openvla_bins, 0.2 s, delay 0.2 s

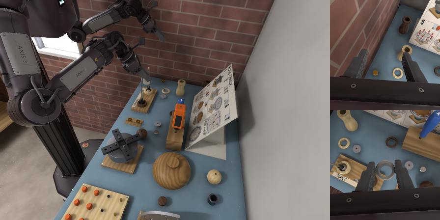R -84 -154 801, 53 50 68, 28 66 -70, 33. L -12 -410 980, 69 48 55, 11 68 -73, 60. Base. Camera 680, 8 -73 -67

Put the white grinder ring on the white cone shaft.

128 102 156 129 119 118 63 128 128 128 128 128 128 138 128 128 128
